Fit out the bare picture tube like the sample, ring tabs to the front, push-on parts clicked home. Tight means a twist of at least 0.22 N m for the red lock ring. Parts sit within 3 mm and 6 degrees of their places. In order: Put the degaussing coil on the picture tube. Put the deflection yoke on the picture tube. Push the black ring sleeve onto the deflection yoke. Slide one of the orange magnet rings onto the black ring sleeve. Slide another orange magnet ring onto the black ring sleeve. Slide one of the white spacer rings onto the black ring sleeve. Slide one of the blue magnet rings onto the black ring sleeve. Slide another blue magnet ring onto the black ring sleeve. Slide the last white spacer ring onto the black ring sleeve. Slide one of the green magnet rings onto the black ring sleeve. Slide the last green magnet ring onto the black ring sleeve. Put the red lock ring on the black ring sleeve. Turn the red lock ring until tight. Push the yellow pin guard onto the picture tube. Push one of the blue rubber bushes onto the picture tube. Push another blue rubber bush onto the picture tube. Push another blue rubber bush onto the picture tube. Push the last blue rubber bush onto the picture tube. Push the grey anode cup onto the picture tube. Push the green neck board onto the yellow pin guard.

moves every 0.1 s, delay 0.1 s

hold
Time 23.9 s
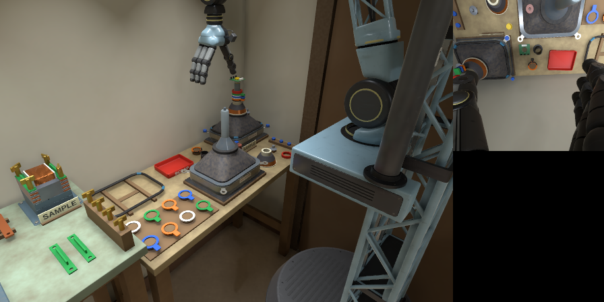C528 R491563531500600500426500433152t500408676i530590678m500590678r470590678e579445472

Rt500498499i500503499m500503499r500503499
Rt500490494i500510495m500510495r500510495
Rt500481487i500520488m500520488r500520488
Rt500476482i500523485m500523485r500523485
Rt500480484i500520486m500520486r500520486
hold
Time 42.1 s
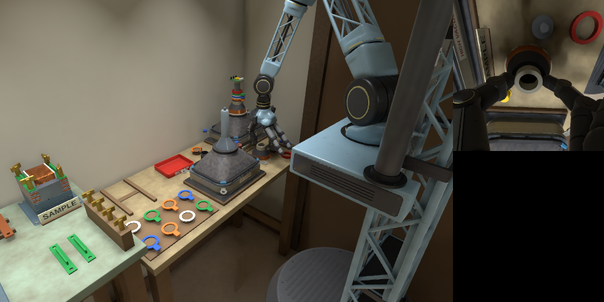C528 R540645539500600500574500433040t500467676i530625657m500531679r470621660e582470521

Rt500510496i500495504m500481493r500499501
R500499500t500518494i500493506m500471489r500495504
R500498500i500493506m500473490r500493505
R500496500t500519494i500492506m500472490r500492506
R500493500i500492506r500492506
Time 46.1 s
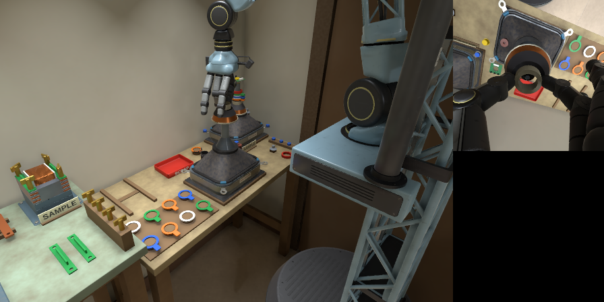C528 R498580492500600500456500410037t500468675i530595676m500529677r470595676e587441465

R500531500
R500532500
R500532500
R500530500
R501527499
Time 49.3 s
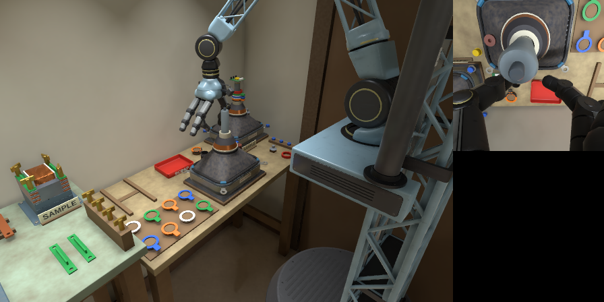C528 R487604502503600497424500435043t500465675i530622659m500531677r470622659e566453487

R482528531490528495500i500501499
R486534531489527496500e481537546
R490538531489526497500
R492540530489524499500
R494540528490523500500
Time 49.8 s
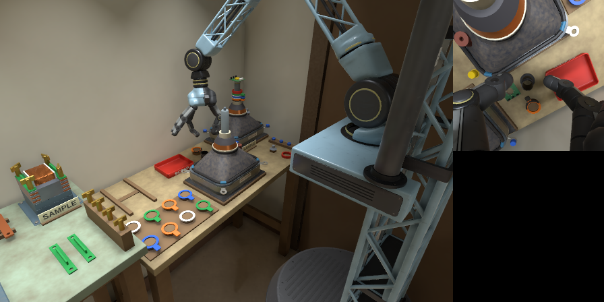C528 R478620518505597476401501483048t500463676i530624657m500534678r470624657e553472509

R496539524493520500500
R497536519497516501500
R497530511499510501500
R499523505500504501500
R500512501501501501500
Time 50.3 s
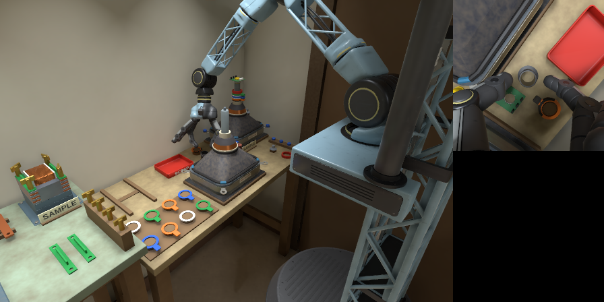C528 R475640529496593465401501516048t500463676i530624657m500535678r470624657e550489525

R501503499
hold
hold
R500508500
R500515500
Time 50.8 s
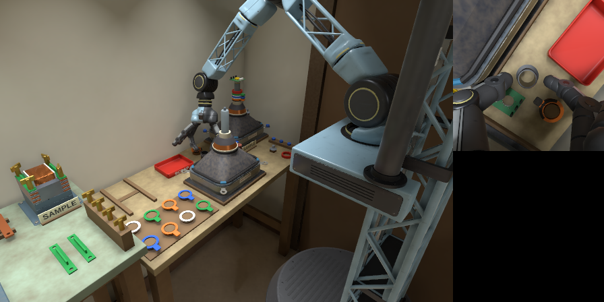C528 R475643530495594465401501517048t500463676i530624657m500535678r470624657e550491526

R501521501
R501521501
R501518501
R501514500
R501508500
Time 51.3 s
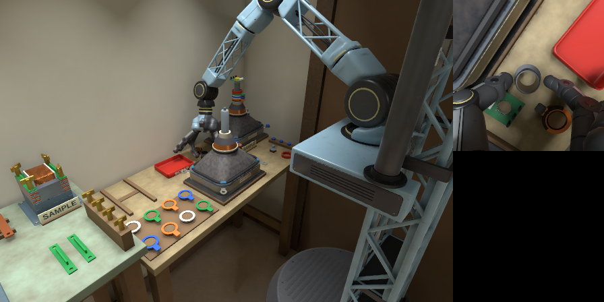C528 R476654530495594465401501517048t500463676i530624657m500535678r470624657e546498530

hold
hold
hold
R500500499t500504500m500497500
R500500498t500507500m500494500
Rt500511500m500490500
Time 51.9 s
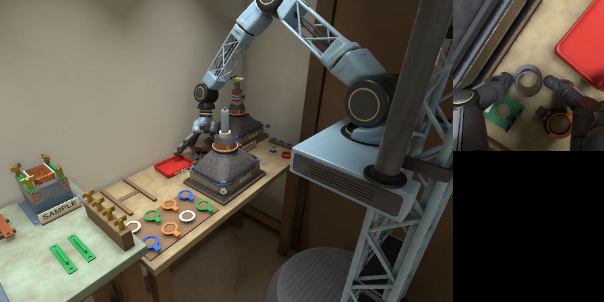C528 R476655530495594465401500517046t500464676i530624657m500534678r470624657e546499530

Rt500511500m500489500
Rt500504499i500499501m500496499r500499501
Rt500506498i500495505m500491497r500497503
Rt500510496i500493506m500484494r500494505
Ri500493506m500483494r500492506
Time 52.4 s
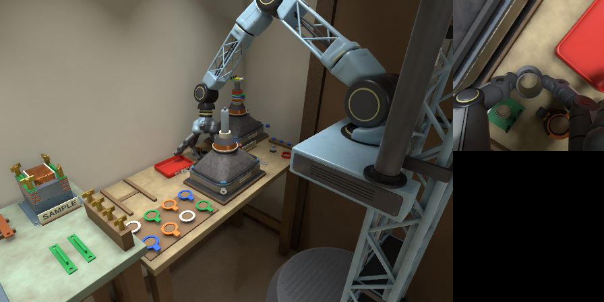C528 R476655530495594466401500517031t500472676i530621660m500527678r470622659e546499530

R501498500t500511496i500492506m500482494r500492506
R501495500t500511497i500492506r500492506
R500489500i500492506r500492505
R500482500t500510497i500492505m500481494r500492505
R501471498i500492505r500492505
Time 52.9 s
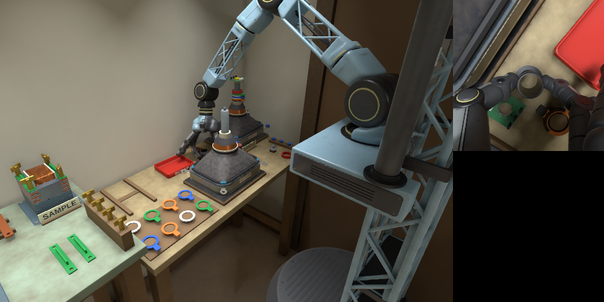C528 R476652530495594466401500517031t500473675i530611668m500527678r470611667e547497529

R502461496500499500500r500493504
R504453493i500494504r500493504
R506450489499498500500i500495503r500494504
R507449487
R509450485500498499500i500499500r500494503
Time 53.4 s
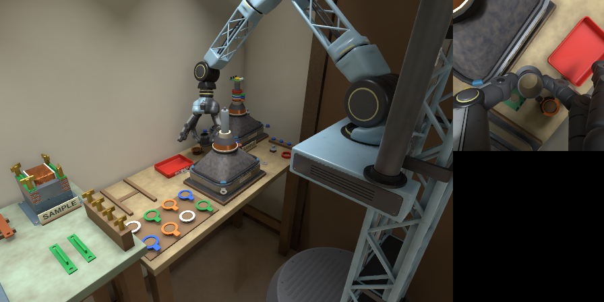C528 R478626525495594466401500515031t500473675i530601674m500527678r470600673e557478519

R509450483500497499500r500494503
R510450483i500499500
R511451483499498500500i500497501
R512451482499497500500
R512452481499497499500i500496501
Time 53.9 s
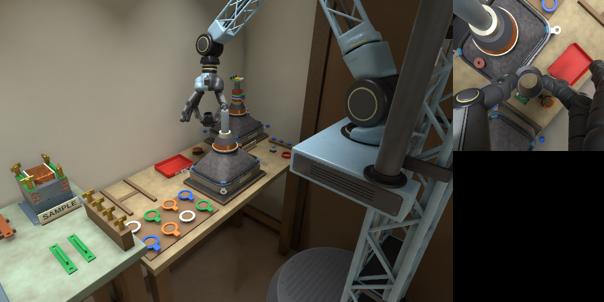C528 R483602517496594466401499511030t500473675i530598675m500527678r470595676e566464506

R512452481499498499500
R513453479499498499500
R515455476499497500500
R517463473499497500500
R520473472499497499500
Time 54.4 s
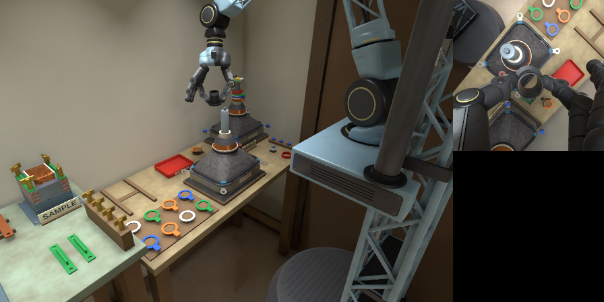C528 R490577504497594466400499506030t500473675i530595676m500527678r470595676e578450487

R519489475
R516503479
R509513488499499500500
R503516496
R500512500
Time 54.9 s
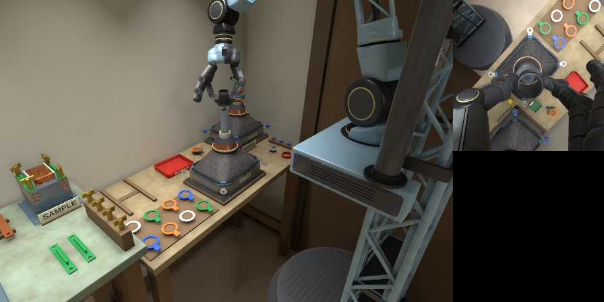C528 R498575493499594465400500503030t500473675i530595676m500527678r470595676e584444475

hold
hold
hold
R501503499500500501500
R502506498500500503500
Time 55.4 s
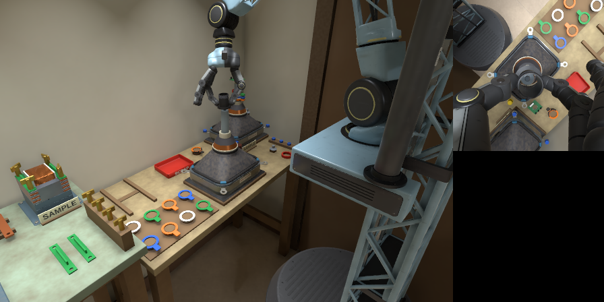C528 R498578493498594465400499503030t500473675i530595676m500527678r470595676e583445477

R502509499
R501512500
R500518500
R500523500
R500527500
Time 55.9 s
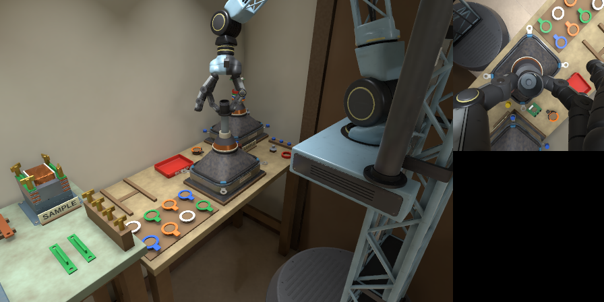C528 R499585493497594465400498503030t500473675i530595676m500527678r470595676e582446480

R500528500
R500527499
R500525499
R500519500
R500513500
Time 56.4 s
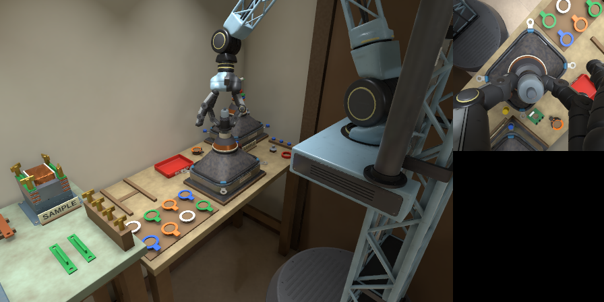C528 R499599493497593465400498503030t500473675i530595676m500527678r470595676e577451489

R500510499
R500510499
R500513499
R500516499
R500516499
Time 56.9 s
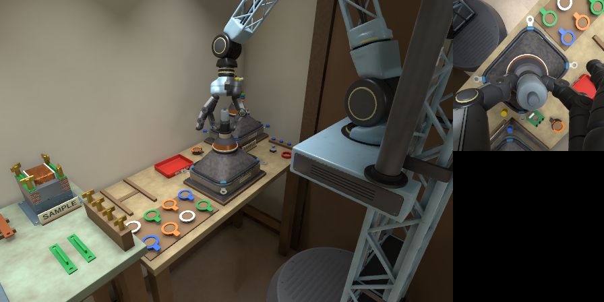C528 R499602493496594465400497503031t500473675i530595676m500527677r470595676e575452492

R500514499
R500509499
R500503499
R500499499
R500496499
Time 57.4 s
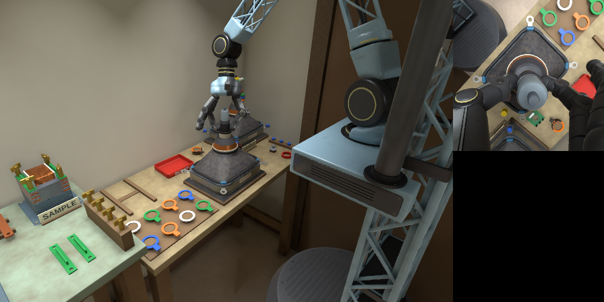C528 R499602493496594465400497503031t500473675i530595676m500527678r470595676e575452491

R500496499
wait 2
R500499499t500506498m500491497
R500500499t500500499m500499500
Rt500499500m500501500
Rt500499500m500501500
Rt500499500m500501500
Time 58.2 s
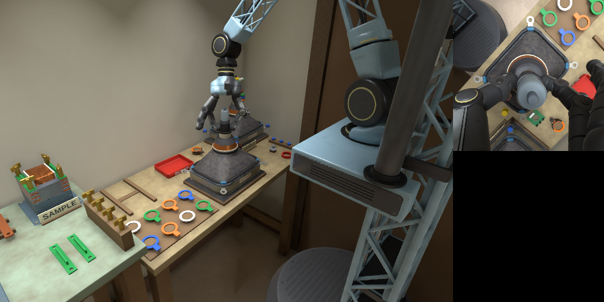C528 R499602493496594465400497503033t500471675i530595676m500528678r470595676e575452491

R500498500t500499500i500502499m500501500r500502499
R500489499t500495500i500504498m500505500r500504498
R500481495t500491500i500516492m500508500r500516492
R500483485501500500500t500488501i500520489m500511500r500517491
R498492475t500489501i500516490m500510500r500516490
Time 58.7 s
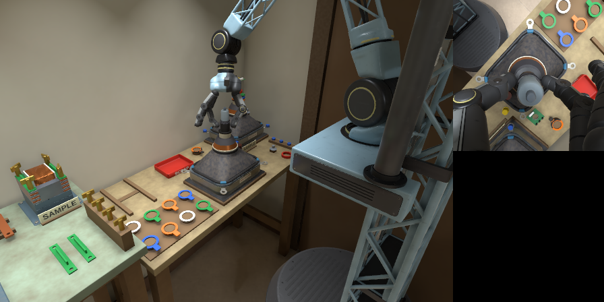C528 R499597492496594465400497503041t500467675i530600673m500532678r470600674e577450488

R490503468503499500500t500492500i500514489r500513491
R482512466506498499500i500510492r500511491e484502493
R473520468508498499500i500508494r500509492e475509505
R468527471509497500500t500499500i500504497r500506495e467516514
R465530473510497500500e461521516
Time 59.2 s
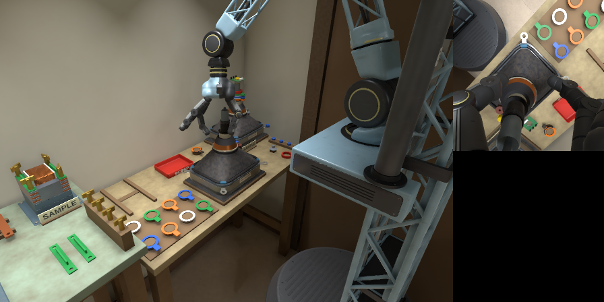C528 R491600476498596473400499501062t500456676i530623658m500541678r470621660e571450483

R464531473510497500500e457524513
R464532474509497501500i500501499e454527510
R464533476508497501500e453529508
R467532478508498501500e454528501
R469532479507498501500
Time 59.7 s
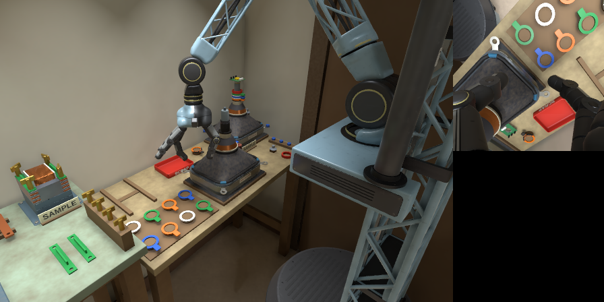C528 R470619462501600490400500495063t500456676i530625657m500542678r470625657e542467491

R469532480506498501500
R467534480506498501500
R468536481504498501500
R471536482502497501500
R480532489
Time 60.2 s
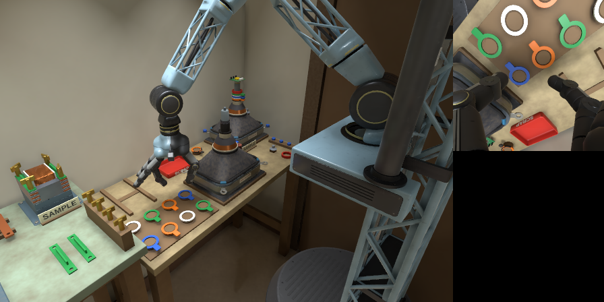C528 R454636451501600499400501492063t500456676i530625657m500542678r470625657e523479482

R489527494501499501500
R496517499
hold
hold
R501500501
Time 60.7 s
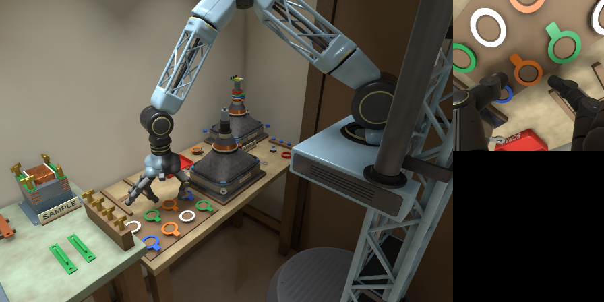C528 R448647448501600500401501490063t500456676i530625657m500542678r470625657e513488479

R500501500
R500505500
R500512500
R500516500e493510501
R500515500e493510502
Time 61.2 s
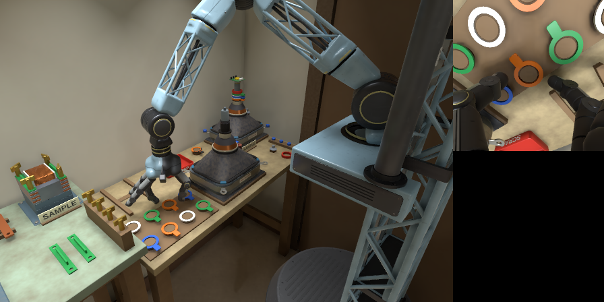C528 R448651448500600500401500490063t500456676i530625657m500542678r470625657e511491479

R500509501
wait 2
Rt500501500m500499500
Rt500504500m500496500
Rt500508500m500495500
Rt500505500m500495500
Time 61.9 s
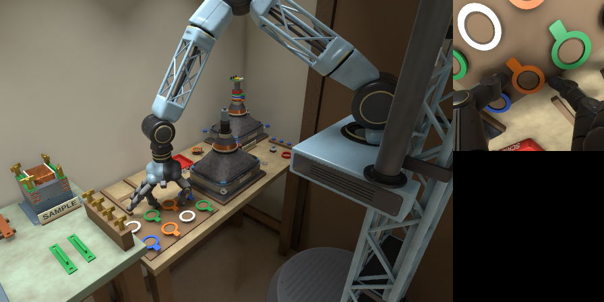C528 R448654448500600500401500490059t500457676i530625657m500540678r470625657e510492479

Rt500505500m500495500
Rt500505500m500495500
Rt500501500m500498500
Rt500504499i500496503m500494498r500498502
Rt500506499i500493506m500490498r500493506
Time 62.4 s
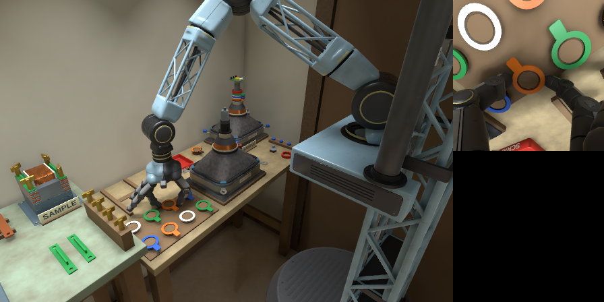C528 R448654448500600500401500490048t500463676i530624657m500534678r470624657e510492479

R501499500i500493506m500491498r500491508
R501496500t500506499i500492506r500491507
R500490500i500492506m500492498r500492506
R501484501i500492506r500493505
R505475504t500506499i500492505r500497502
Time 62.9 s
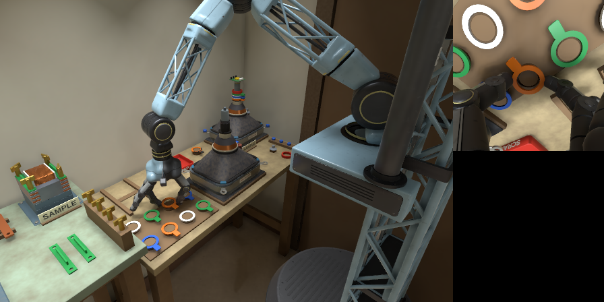C528 R448651448500600500401500490046t500464676i530614666m500533678r470610669e511491479

R510465508i500492505
R516458512i500492505r500501499
R520456516i500492505
R524456519i500492504
R525456520e542470512
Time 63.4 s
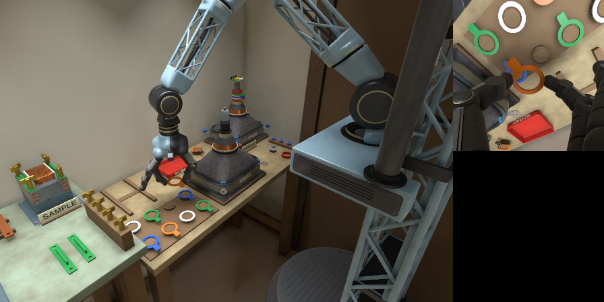C528 R457629455499600500401499490046t500464676i530600674m500533678r470603673e529473482

R525457520
R525458520i500496501
R526458520
R527458521
R527458522
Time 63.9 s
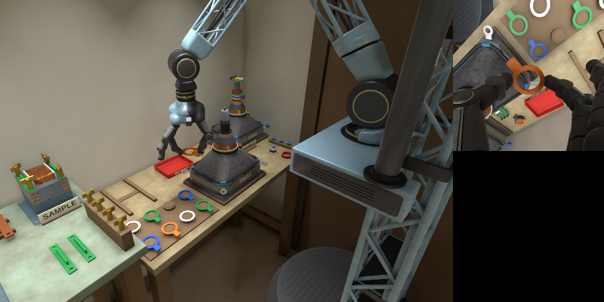C528 R471605466499600501401499490046t500464676i530594676m500533678r470603673e554457483

R526458522
R527459522
R527460523e545480485
R528462526
R528464529
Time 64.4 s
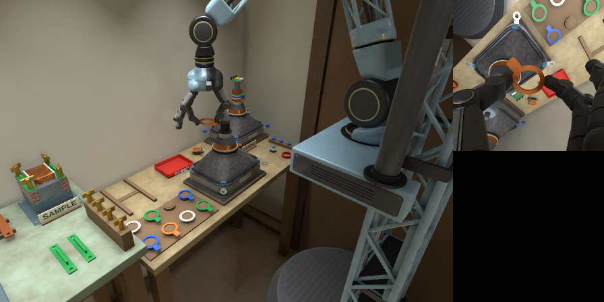C528 R486584478499600501401499490046t500464676i530594676m500533678r470603673e579445474

R527473530
R525484531
R518499527
R512513518
R506525509
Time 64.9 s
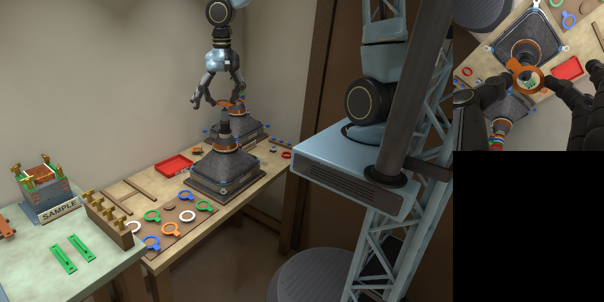C528 R497577491500600500401500490046t500464676i530594676m500533678r470603673e589441467

R502530504
R500528501
R500523499
R500514499
R500505500
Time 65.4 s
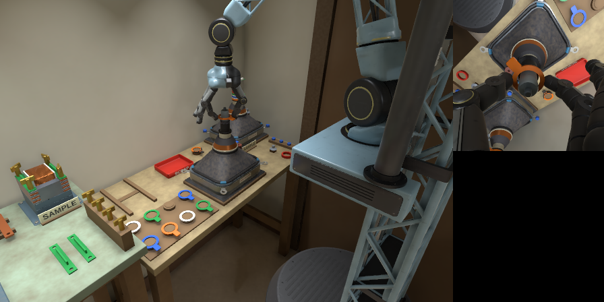C528 R498592493500600500401500490046t500464676i530594676m500533678r470603673e583445478

hold
hold
R500501501
Rt500510498i500504499m500486497r500507496
R501503500t500516496m500478494
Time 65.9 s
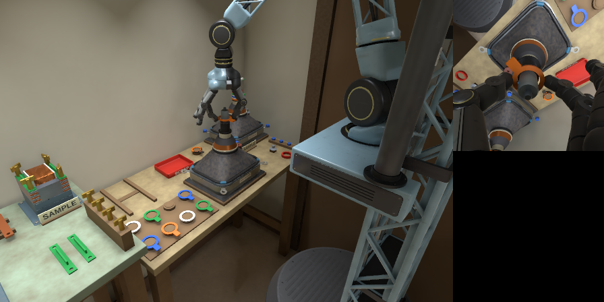C528 R498592493500600500401500490046t500464676i530594676m500533678r470603673e583445478

R501506500i500502500m500477493r500505497
R500511500t500516495i500498501m500476493
R500514500t500515496m500478494
R500516499t500514496m500479494
R500516500i500499500
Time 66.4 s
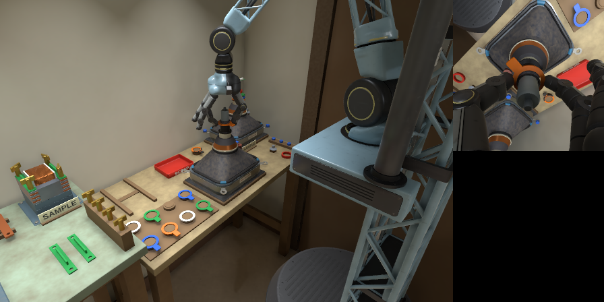C528 R498597493500600500401500490044t500466676i530596676m500533678r470609670e580447481

R500515500t500513497m500479495r500499500
R500512500m500480495
R501507500
R500502500
Rt500512497m500481495r500505497
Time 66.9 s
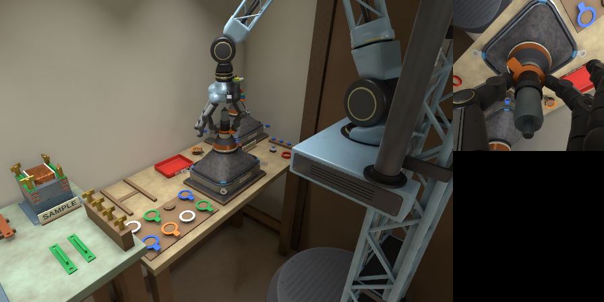C528 R498604493500600500401500490044t500466676i530595676m500533678r470602674e576449485

Rt500511497
R500500500t500508498m500486497r500504497
Rt500503499m500495499r500499501
R500499500t500499500m500501500r500496502
Rr500498502
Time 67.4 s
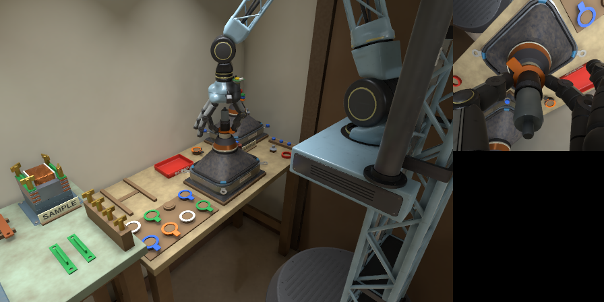C528 R498603493500600500401500490046t500465676i530595676m500534678r470605672e576449485

Rt500499500r500498501
Rt500499500m500501500
R500498500t500497500i500505497m500502500r500504498e503501503
R500490499500501500500t500492500i500513493m500507500r500509495
R501482496500503500500t500492500i500520488r500514490
